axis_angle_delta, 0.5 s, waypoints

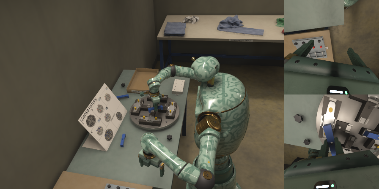R 439 -95 984, 0 0 -100, 46 -89 0, 20. L 341 451 1045, 0 0 -100, -94 34 0, 110. Base. Camera 105 1190 2126, 25 -76 -61, -97 -24 -9

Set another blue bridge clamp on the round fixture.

right position: -4.0 -8.9 -1.4; rotation: -0.01 0.02 -1.00 21.8; gripper: 0.0
left position: 0.0 0.0 0.0; rotation: 0.99 -0.11 0.03 0.1
